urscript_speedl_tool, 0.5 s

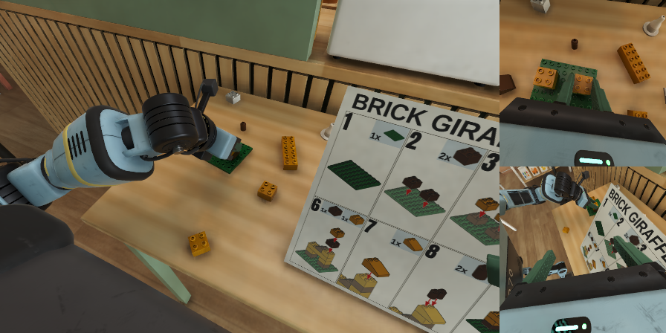R 204 161 93, -64 57 51, 63 1 78, 110. L -46 390 402, 35 74 57, 83 5 -56, 31. Base. Camera 436, 0 76 65, 100 0 0

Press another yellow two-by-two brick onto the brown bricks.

speedl(in_tool([0.000, 0.000, 0.000, 0.00, 0.00, 0.00]), a=5) # right
rq_move(0) # right
speedl(in_tool([-0.012, -0.002, 0.021, -0.08, -0.06, -0.07]), a=5) # left
rq_move(254) # left
set_base([0.000, 0.000, 0.000])
